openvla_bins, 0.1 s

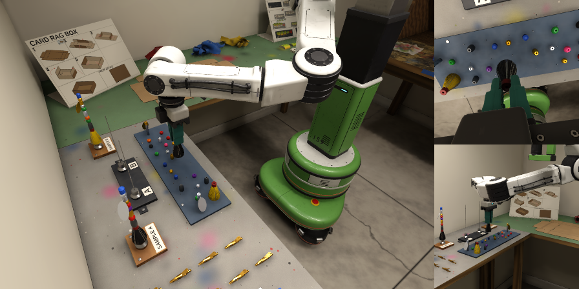R -119 -19 756, -1 76 65, -54 -55 64, 13. Base. Camera 1447, 0 -76 -65

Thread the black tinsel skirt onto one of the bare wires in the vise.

121 121 113 128 127 127 0 128 128 128
